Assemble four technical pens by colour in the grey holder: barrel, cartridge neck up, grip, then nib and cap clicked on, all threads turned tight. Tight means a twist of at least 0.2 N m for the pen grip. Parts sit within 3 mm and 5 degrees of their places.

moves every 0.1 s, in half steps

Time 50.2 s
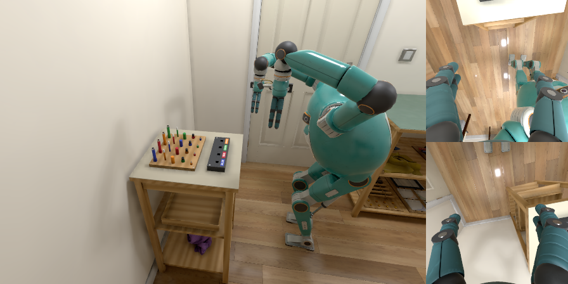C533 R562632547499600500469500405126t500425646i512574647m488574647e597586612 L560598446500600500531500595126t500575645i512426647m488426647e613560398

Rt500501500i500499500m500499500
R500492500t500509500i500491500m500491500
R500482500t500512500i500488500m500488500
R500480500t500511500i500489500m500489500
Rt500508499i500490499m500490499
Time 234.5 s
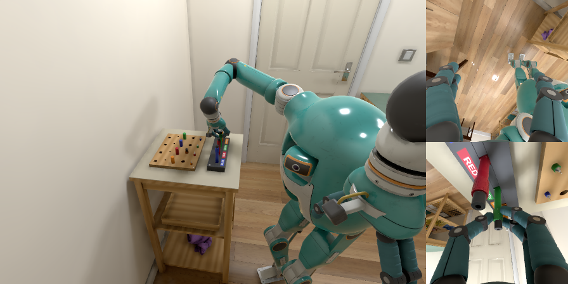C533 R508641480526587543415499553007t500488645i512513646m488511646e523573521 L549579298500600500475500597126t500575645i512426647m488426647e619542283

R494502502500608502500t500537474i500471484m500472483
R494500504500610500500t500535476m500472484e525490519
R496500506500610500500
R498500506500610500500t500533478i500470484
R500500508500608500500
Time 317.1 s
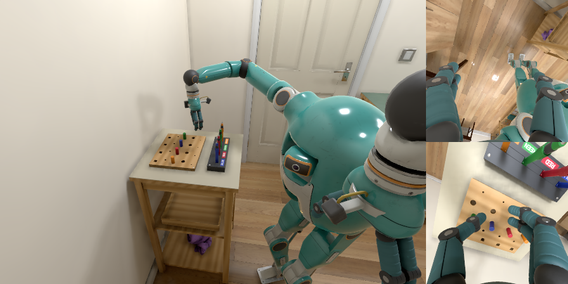C533 R475634491504600496535495406038t500472645i512527647m488527647e537579532 L549579298500600500475500597126t500575645i512426647m488426647e619542283

R405544486506500506500
R414552488504500506500
R444550493
R472546497502498504500
R490528500
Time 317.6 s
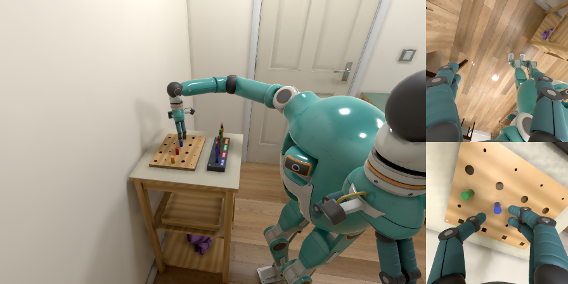C533 R456646489500600498535498406038t500472645i512527647m488527647e523594523 L549579298500600500475500597126t500575645i512426647m488426647e619542283

R498512500502500502500
hold
R500500500
hold
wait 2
R500508502t500505500i500495500m500495500
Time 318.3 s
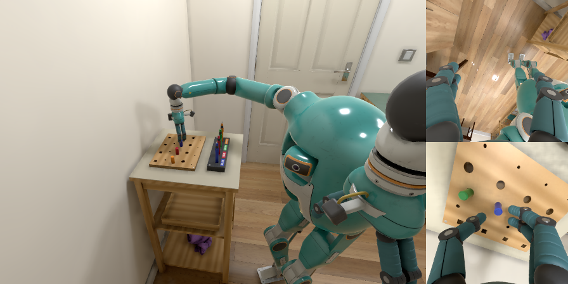C533 R456647489500600499535499406038t500472645i512527647m488527647e523594523 L549579298500600500475500597126t500575645i512426647m488426647e619542283

R500516502500498502500
R500526502t500505500i500495500m500495500
R500528502t500505500i500495500m500495500
R500520500t500505500i500495500m500495500
R500510500t500505500i500495500m500495500
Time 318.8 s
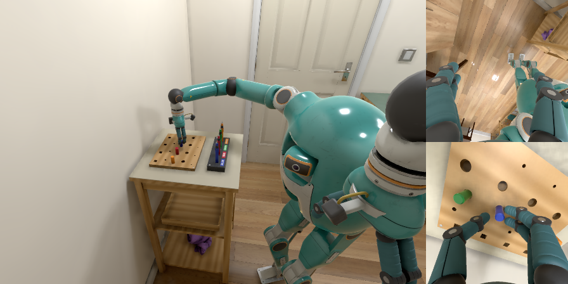C533 R456653489499600499536500407023t500480645i512520647m488520647e523596523 L549579298500600500475500597126t500575645i512426647m488426647e619542283

Rt500505500i500495500m500495500
Rt500505500i500495500m500495500
Rt500505500i500495500m500495500
Rt500505500i500495500m500495500
Rt500505500i500495500m500495500
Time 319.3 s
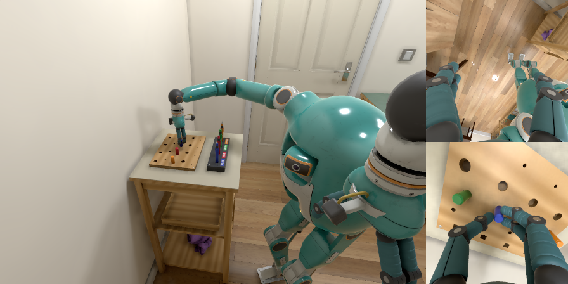C533 R456653489499600499536500407010t500487646i512514647m488513647e524596523 L549579298500600500475500597126t500575645i512426647m488426647e619542283

Rt500501500i500499500m500499500
Rt500502499i500498499m500498499
R500498500
R500492500
R500482500
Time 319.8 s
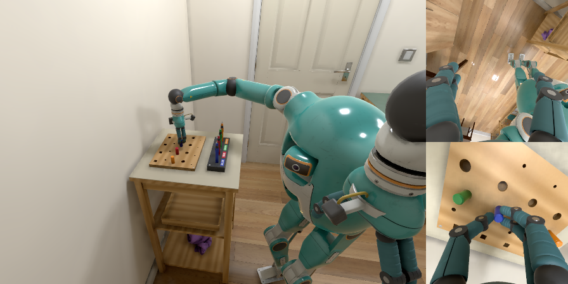C533 R456653489499600499536500407009t500487646i512513647m488513647e524596523 L549579298500600500475500597126t500575645i512426647m488426647e619542283

R500472498
R502460496
R515442487
R531430473
R550432458
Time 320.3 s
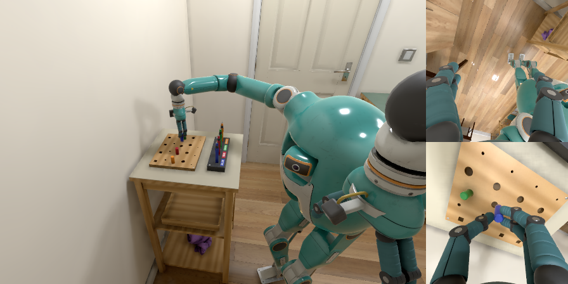C533 R459640486498600499536500407009t500487646i512513647m488513647e524590524 L549579298500600500475500597126t500575645i512426647m488426647e619542283

R564440447
R571446441500502498500
R573450439
R575452437498500498500
R575454437
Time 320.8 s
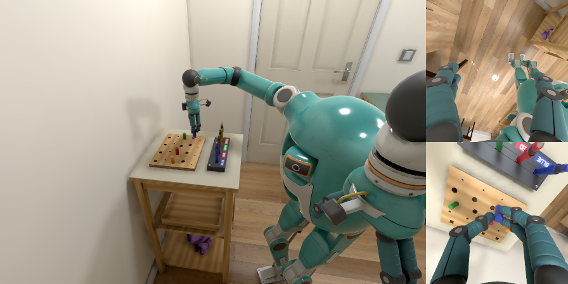C533 R478625471499600500535500406009t500487646i512513647m488513647e527584526 L549579298500600500475500597126t500575645i512426647m488426647e619542283

R575452437
R575454437e487474485
R571460439e485470483
R567470445e485470481
R548494462e490484490
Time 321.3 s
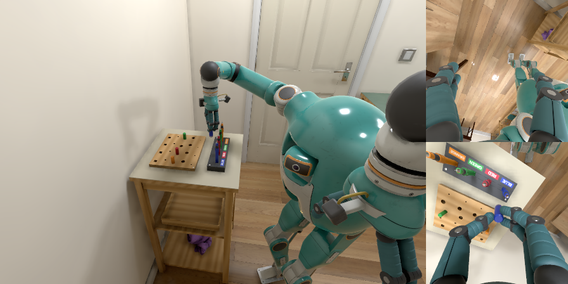C533 R498615455499600500535500406009t500487646i512513647m488513647e524577523 L549579298500600500475500597126t500575645i512426647m488426647e619542283

R525514479e494498494
R508518492e496508498
R500508498e500502500
hold
hold
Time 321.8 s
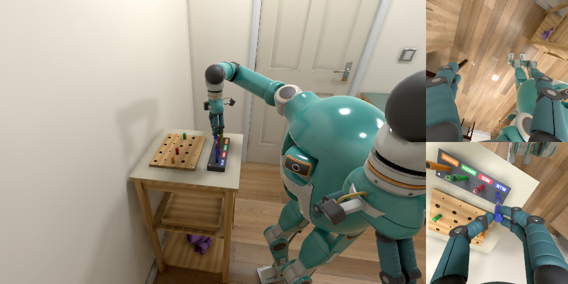C533 R501617452499600499535500406009t500487646i512513647m488513647e523577522 L549579298500600500475500597126t500575645i512426647m488426647e619542283

hold
R500500500
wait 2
R504508500
R508516502
R508522504
R504524502
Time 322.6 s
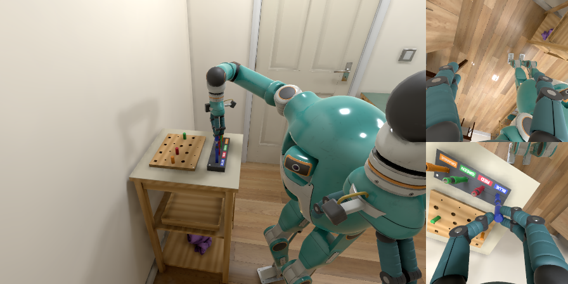C533 R502620453499600499535500406009t500487646i512513647m488513647e524577523 L549579298500600500475500597126t500575645i512426647m488426647e619542283

R502526500
R502526500
R500526500
R500524500
R500516500
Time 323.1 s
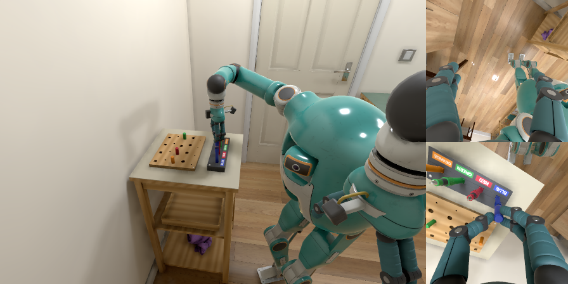C533 R502627453499600499535499406008t500487646i512513647m488512647e525580524 L549579298500600500475500597126t500575645i512426647m488426647e619542283

hold
hold
R500500500
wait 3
R500502500t500501500i500499500m500499500
R500504500t500499500i500499500m500499500
R500504500t500498500i500502500m500502500
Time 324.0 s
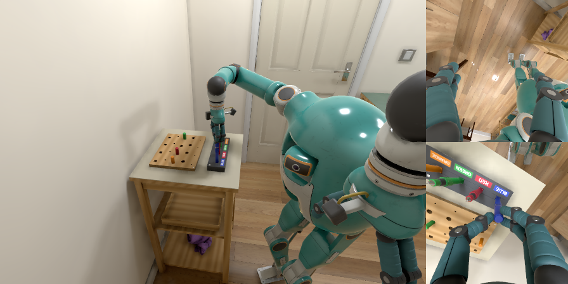C533 R502628453499600499535499406009t500487646i512513647m488513647e525580524 L549579298500600500475500597126t500575645i512426647m488426647e619542283

Rt500497500i500503500m500503500
Rt500496500i500505500m500505500
R500498500
R500486500i500502500m500502500
R498474498
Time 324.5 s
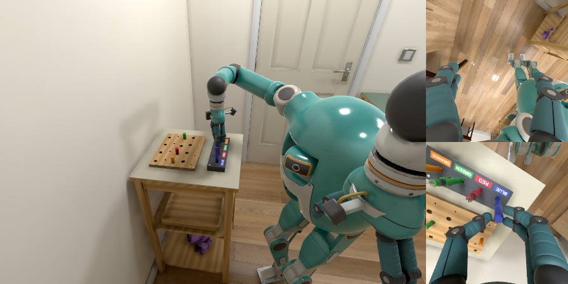C533 R502627453499600499536499407018t500482646i512517647m488517647e525580524 L549579298500600500475500597126t500575645i512426647m488426647e619542283

R492470494
R488476491502500500500
R490486494
hold
hold
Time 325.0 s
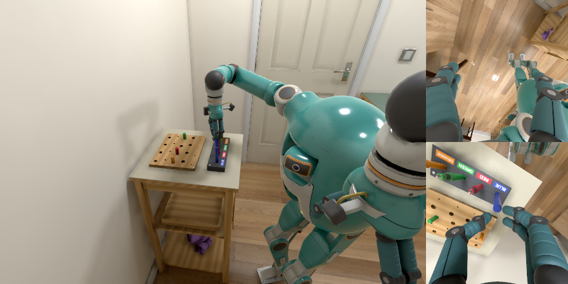C533 R501622451499600500535500406018t500482646i512517647m488517647e522579521 L549579298500600500475500597126t500575645i512426647m488426647e619542283

hold
Rt500506500i500494500m500494500
hold
Rt500506500i500494500m500494500
Rt500506499i500494499m500494499
Rt500506500i500494500m500494500
